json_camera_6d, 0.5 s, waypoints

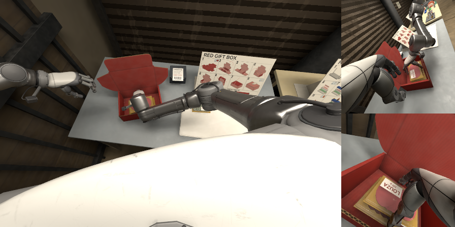R -205 -67 864, -5 40 91, -24 -89 38, 104, tips 9 -11 132, 24 109 136, 7 114 135, -11 115 131. L -403 -100 625, 12 35 93, -84 53 -9, 49, tips 13 -18 134, 25 -84 135, 6 -84 135, -12 -84 131. Base. Head -14 65. Camera 807, 0 -42 -91
{"right": {"position": [-0.205, -0.067, 0.864], "rotation": [-0.968, 0.205, -0.142, -0.244, -0.892, 0.380], "gripper": 0.104, "thumb": [0.009, -0.011, 0.132], "index": [0.024, 0.109, 0.136], "middle": [0.007, 0.114, 0.135], "ring": [-0.011, 0.115, 0.131]}, "left": {"position": [-0.403, -0.100, 0.625], "rotation": [0.529, 0.771, -0.353, -0.840, 0.534, -0.093], "gripper": 0.049, "thumb": [0.013, -0.018, 0.134], "index": [0.025, -0.084, 0.135], "middle": [0.006, -0.084, 0.135], "ring": [-0.012, -0.084, 0.131]}, "base": [0.000, 0.000, 0.000], "head": [-0.243, 1.136]}

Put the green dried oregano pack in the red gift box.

{"right": {"position": [-0.204, -0.079, 0.835], "rotation": [-0.968, 0.208, -0.142, -0.247, -0.893, 0.377], "gripper": 0.104, "thumb": [0.009, -0.010, 0.133], "index": [0.025, 0.113, 0.134], "middle": [0.007, 0.113, 0.135], "ring": [-0.011, 0.113, 0.131]}, "left": {"position": [-0.403, -0.099, 0.625], "rotation": [0.519, 0.776, -0.359, -0.847, 0.524, -0.092], "gripper": 0.050, "thumb": [0.013, -0.018, 0.134], "index": [0.025, -0.083, 0.135], "middle": [0.006, -0.083, 0.135], "ring": [-0.011, -0.084, 0.131]}, "base": [0.001, 0.000, 0.000], "head": [-0.243, 1.136]}
